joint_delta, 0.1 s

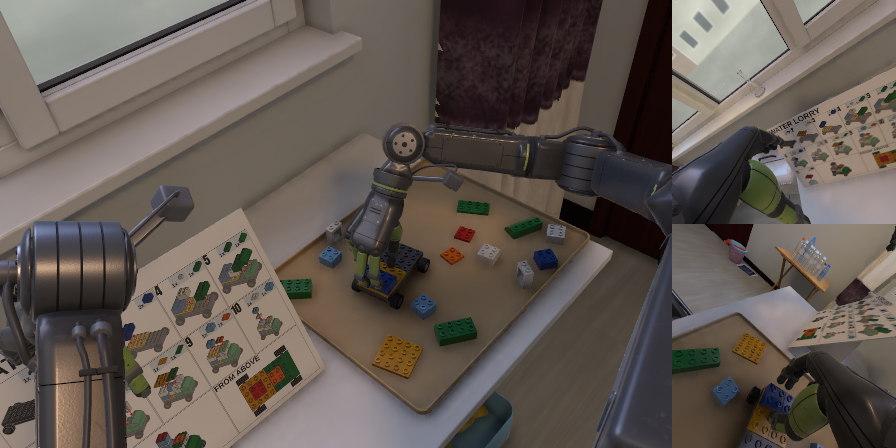R joints 51 45 -47 86 95 -81 -58, 484 -208 77, -3 1 -100, 6 100 1, 37, tips 14 20 124, 23 73 126, 6 72 125, -10 41 60, -22 41 54. L joints 95 48 -59 97 70 -98 42, 532 248 366, 0 0 -100, -100 0 0, 96, tips 15 12 123, 21 -106 124, 4 -106 125, -13 -107 122, -28 -104 102. Torso joints 372. Base. Camera 116 385 835, 45 -59 -67, -84 -53 -9

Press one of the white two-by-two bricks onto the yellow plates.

R524521503456520493488499t500500500i501499500m500500500r500499503l501498504 B500500500
